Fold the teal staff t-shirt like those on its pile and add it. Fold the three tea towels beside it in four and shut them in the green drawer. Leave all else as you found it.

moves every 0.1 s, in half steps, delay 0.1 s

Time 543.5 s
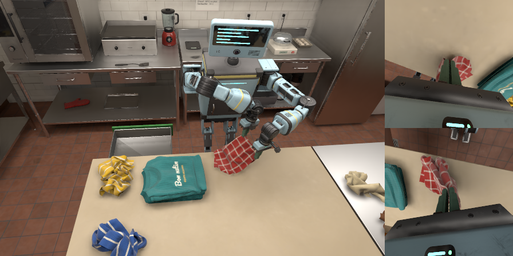C542 R585747510486599499587513547005e522661510 L601761479486599499413487453002e669699526

B495532500
B495533500
B495534501
B494536501
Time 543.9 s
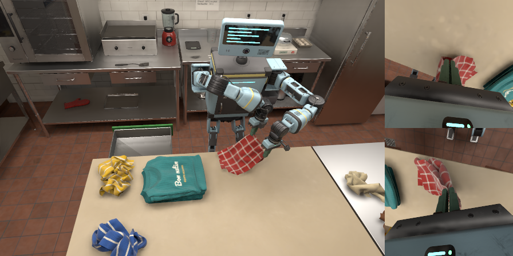C542 R599747514486599499587513547005e535661514 L616761482486599499413487453002e682699529

B494537500
B494538500
B494537500
B494536500
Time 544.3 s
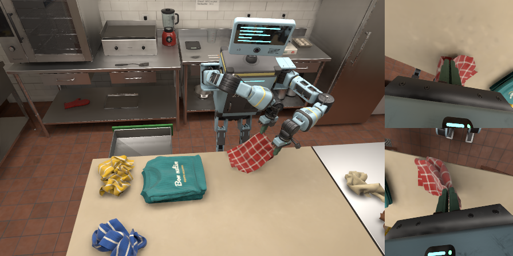C542 R615747518486599499587513548005e551661518 L632761487486599499413487453002e698699534

B495535500
B495533500
B495531500
B496528500
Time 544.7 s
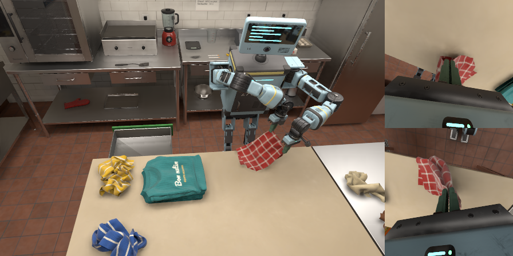C542 R630747522486599499587513548005e567661522 L647761491486599499413487453002e714699538

B496525500
B497522500
B497519500
B498515500
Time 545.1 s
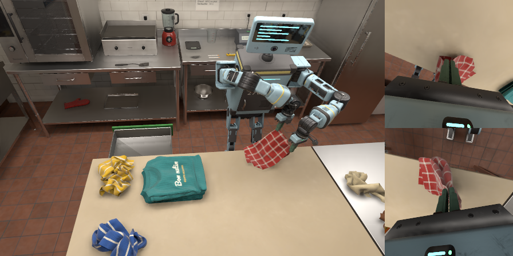C542 R641747525486599499587513548005e578661525 L658761494486599499413487453002e725699541

B498511500
B499506500
hold
hold
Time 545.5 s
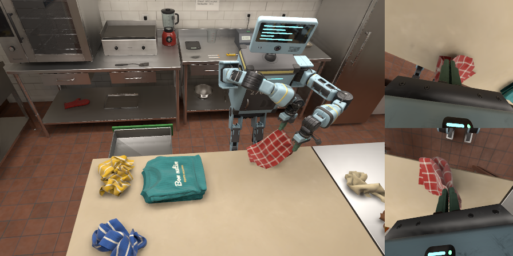C542 R645747526486599499587513548005e583661526 L662761495486599499413487453002e730699542

hold
hold
hold
R509508505500502500500 L506506503500502500500
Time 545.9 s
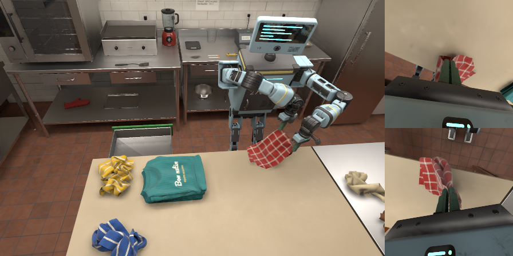C542 R644747526486599499587513548005e583661526 L661761495486599499413487453002e730699542

R514518511500506497500 L509512505500506497500
R523530516498510496500 L514520511498510496500
R530538520498512496500 L519524512498512496500
R533544523498512496500 L519528512498514496500
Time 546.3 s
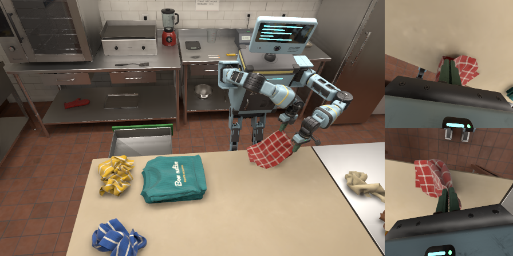C542 R648752529488599499590511542005e586663526 L664765496488599499410489457002e731700543

R532544522500512494500 L517530511498514496500
R529546519500514494500e531522505 L516530512500514494500
R526546519500514494500e531524505 L513530512500512494500
R525546521500512494500e520542497 L512532511498512496500
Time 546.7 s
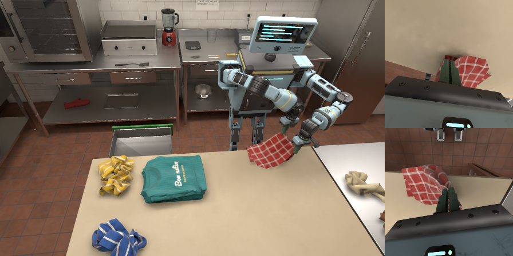C542 R655762533491600500594509533004e594668527 L667771499492600499406492467002e733703544

R526546519498512493500e515552493 L510534510498514496500
R525548518498512493500e513558493 L509532508501514496500
R520550516500512494500e511560494 L509534511501512496500
R520548516500512494500e507564496 L509530508500512494500
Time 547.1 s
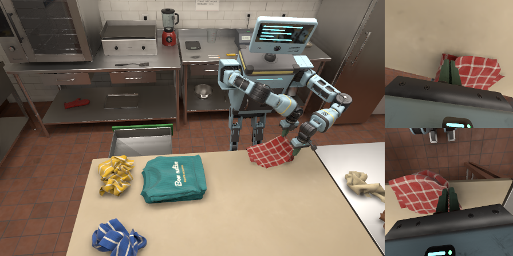C542 R660773537495600500597505524004e597679526 L670779501495600500403495477002e733706545

R520548516500512494500e501572496 L506532508500512494500
R517550517500512494500e501572499 L503536508500510494500
R514550514500512494500e501566501 L503534508501510496500
R512542511501508496500e499556504 L503526506500510497500
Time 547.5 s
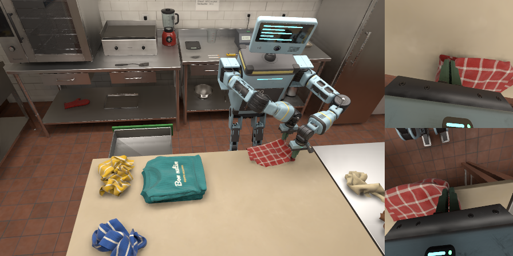C542 R664784541498600500599502515004e598694525 L671786503499600500401499485002e732708545

R509528508500506497500e499538504 L502518504500508497500
R504514504e501516501 L500510503
hold
hold
